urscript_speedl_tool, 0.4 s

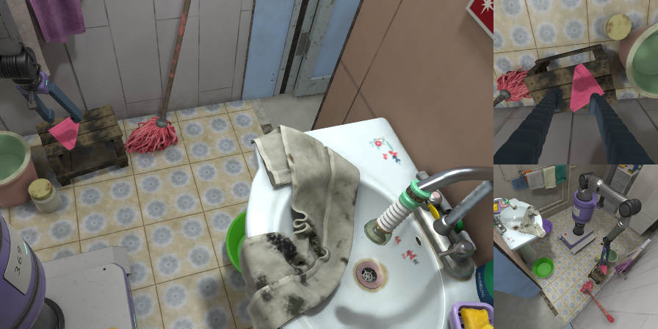R -540 1209 959, -3 94 34, -100 0 -8, 64. Camera 1580, 9 83 55, 99 -10 0

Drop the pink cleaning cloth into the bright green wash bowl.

speedl(in_tool([0.011, 0.057, 0.160, -0.03, -0.01, -0.11]), a=5)
rq_move(169)
